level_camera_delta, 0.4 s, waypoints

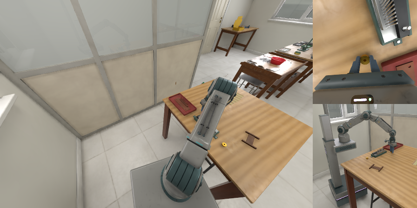R 435 717 627, -1 100 -1, -98 -1 -18, 27. Base. Camera 1514, 0 71 70, 100 0 0

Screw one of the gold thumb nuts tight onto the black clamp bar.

R497426496500490500473 B500500500
